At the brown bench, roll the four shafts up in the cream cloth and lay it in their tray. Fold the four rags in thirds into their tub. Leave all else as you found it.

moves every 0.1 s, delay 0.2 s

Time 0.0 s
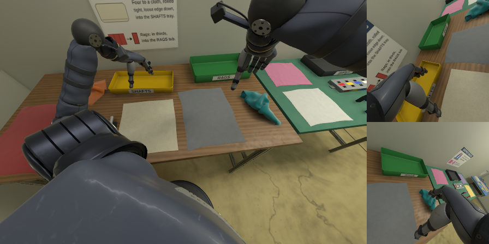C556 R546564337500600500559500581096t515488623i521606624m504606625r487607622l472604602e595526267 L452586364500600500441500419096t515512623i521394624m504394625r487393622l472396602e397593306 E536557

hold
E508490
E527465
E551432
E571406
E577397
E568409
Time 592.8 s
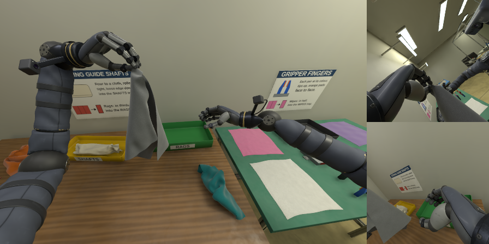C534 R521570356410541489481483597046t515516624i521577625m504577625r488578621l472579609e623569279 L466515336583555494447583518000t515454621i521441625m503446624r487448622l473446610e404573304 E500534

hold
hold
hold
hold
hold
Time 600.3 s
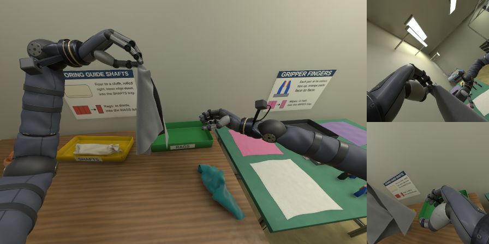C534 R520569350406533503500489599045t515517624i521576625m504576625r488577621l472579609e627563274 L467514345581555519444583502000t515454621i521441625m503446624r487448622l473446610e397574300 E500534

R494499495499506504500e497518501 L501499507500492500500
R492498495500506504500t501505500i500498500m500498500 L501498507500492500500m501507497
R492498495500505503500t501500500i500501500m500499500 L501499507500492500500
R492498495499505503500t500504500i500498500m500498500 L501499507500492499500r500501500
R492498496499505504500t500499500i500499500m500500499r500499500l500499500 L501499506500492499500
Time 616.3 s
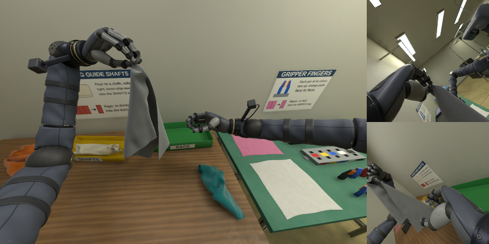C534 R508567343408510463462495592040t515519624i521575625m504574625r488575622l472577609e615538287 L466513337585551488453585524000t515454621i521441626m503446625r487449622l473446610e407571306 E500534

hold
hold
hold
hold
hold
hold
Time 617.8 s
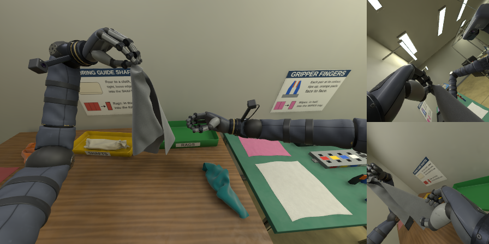C534 R508567343408510463462495592040t515519624i521575625m504574625r488575622l472577609e612538287 L466513337585551487452585524000t515454621i521441626m503446625r487449622l473446610e404571301 E500534

L501500500500499500500 B460497572
B461497571
B464498563
B470498552
L503500501 B477499541
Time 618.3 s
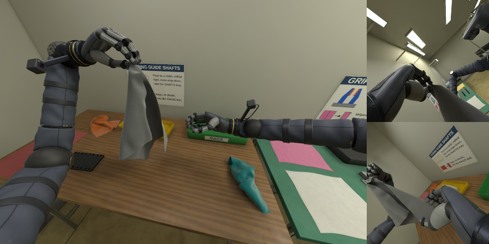C534 R508567344408510462462495592040t515519624i521575625m504574625r488575622l472577609e613538288 L466513337585551488453585523000t515454621i521441625m503446624r487449622l473446610e405572302 E500534

R503501502 B485499526
L503501503 B493500510
R503501502 L503501503500501500500
hold
L501500501
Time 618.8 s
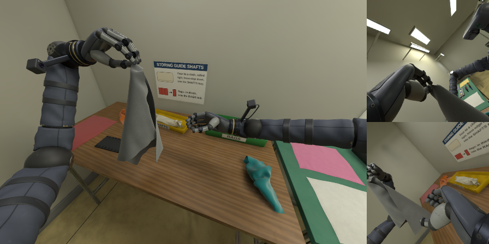C534 R508566344408510463462495592040t515519624i521575625m504574625r488575622l472577609e615538288 L466513337585551489453585524000t515454621i521441625m503446624r487449622l473446610e407572306 E500534

hold
hold
hold
hold
hold
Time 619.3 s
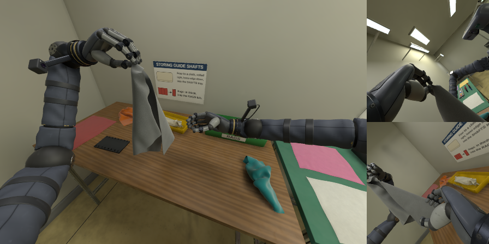C534 R508567344408510463462495592040t515519624i521575625m504574625r488575622l472577609e615538287 L466513337585551488453585524000t515454621i521441625m503446624r487449622l473446610e407572306 E500534

hold
hold
hold
hold
hold
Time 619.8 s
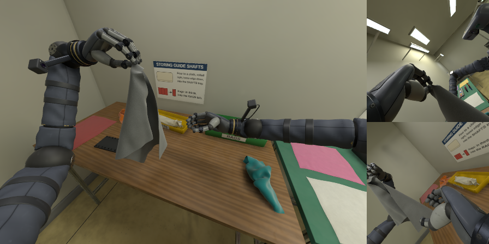C534 R508567343408510463462495592040t515519624i521575625m504574625r488575622l472577609e615538287 L466513337585551488453585524000t515454621i521441625m503446624r487449622l473446610e407572306 E500534

hold
R501500500 L501500500
hold
hold
hold
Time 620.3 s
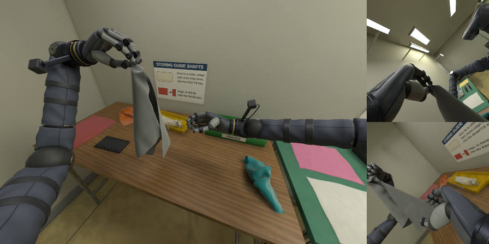C534 R508567344408510463462495592040t515519624i521575625m504574625r488575622l472577609e615538287 L466513337585551488453585524000t515454621i521441625m503446624r487449622l473446610e407572306 E500534

hold
hold
hold
hold
hold
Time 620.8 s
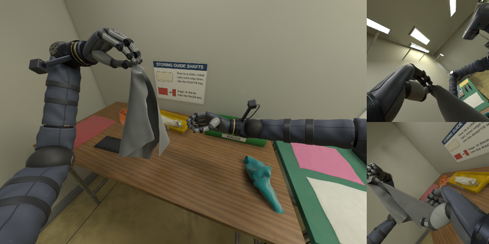C534 R508567344408510463462495592040t515519624i521575625m504574625r488575622l472577609e615538287 L467513337585551488453585524000t515454621i521441625m503446624r487449622l473446610e407572306 E500534

hold
R499500499 L499500499
hold
hold
hold
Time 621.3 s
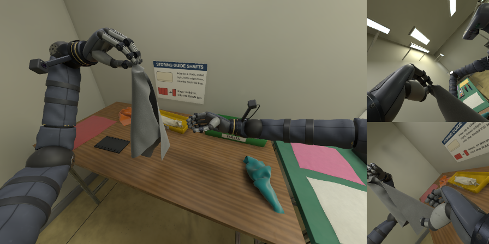C534 R508567343408510463462495592040t515519624i521575625m504574625r488575622l472577609e615538287 L466513337585551488453585524000t515454621i521441625m503446624r487449622l473446610e407572306 E500534

hold
hold
hold
hold
hold
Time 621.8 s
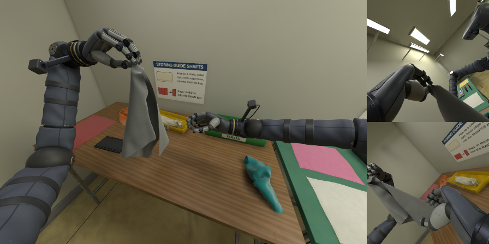C534 R508567343408510463462495592040t515519624i521575625m504574625r488575622l472577609e615538287 L466513337585551488453585524000t515454621i521441625m503446624r487449622l473446610e407572306 E500534

hold
hold
hold
hold
hold
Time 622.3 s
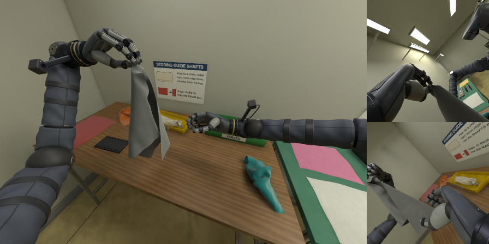C534 R508567343408510463462495592040t515519624i521575625m504574625r488575622l472577609e615538287 L466513337585551488453585524000t515454621i521441625m503446624r487449622l473446610e407572306 E500534

hold
hold
hold
hold
hold
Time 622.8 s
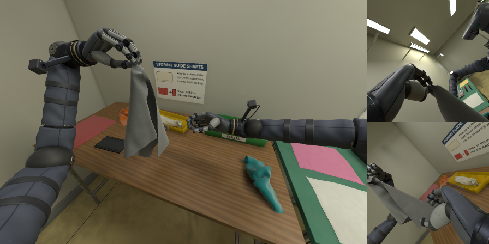C534 R508567343408510463462495592040t515519624i521575625m504574625r488575622l472577609e615538287 L466513337585551488453585524000t515454621i521441625m503446624r487449622l473446610e407572306 E500534

hold
hold
hold
hold
hold
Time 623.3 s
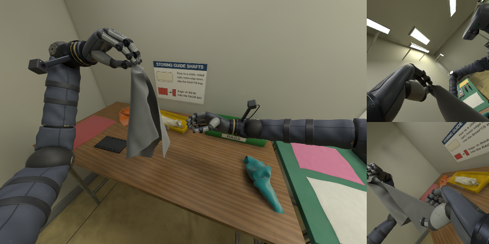C534 R508567343408510463462495592040t515519624i521575625m504574625r488575622l472577609e615538287 L466513337585551488453585524000t515454621i521441625m503446624r487449622l473446610e407572306 E500534

hold
hold
hold
hold
hold
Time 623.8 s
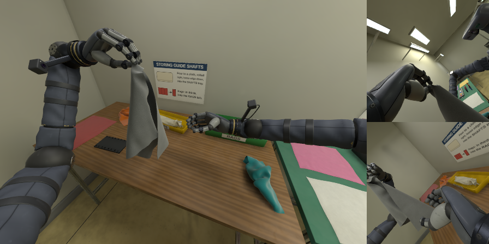C534 R508567343408510463462495592040t515519624i521575625m504574625r488575622l472577609e615538287 L466513337585551488453585524000t515454621i521441625m503446624r487449622l473446610e407572306 E500534

hold
hold
hold
hold
hold
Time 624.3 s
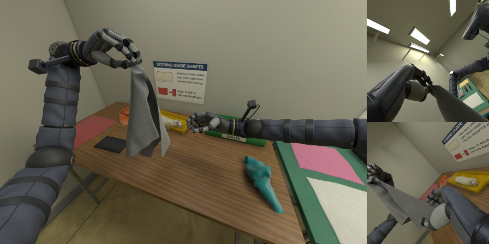C534 R508567343408510463462495592040t515519624i521575625m504574625r488575622l472577609e615538287 L466513337585551488453585524000t515454621i521441625m503446624r487449622l473446610e407572306 E500534

hold
hold
hold
hold
hold
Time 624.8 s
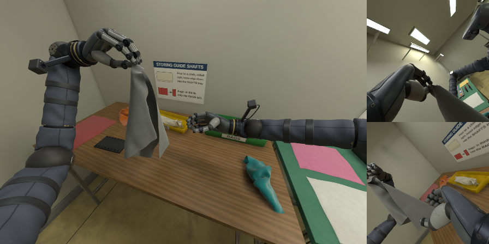C534 R508567343408510463462495592040t515519624i521575625m504574625r488575622l472577609e615538287 L466513337585551488453585524000t515454621i521441625m503446624r487449622l473446610e407572306 E500534

hold
hold
hold
hold
hold
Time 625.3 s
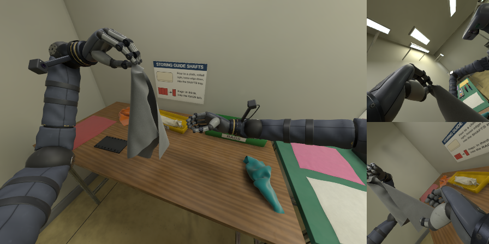C534 R508567343408510463462495592040t515519624i521575625m504574625r488575622l472577609e615538287 L466513337585551488453585524000t515454621i521441625m503446624r487449622l473446610e407572306 E500534

hold
hold
hold
hold
hold
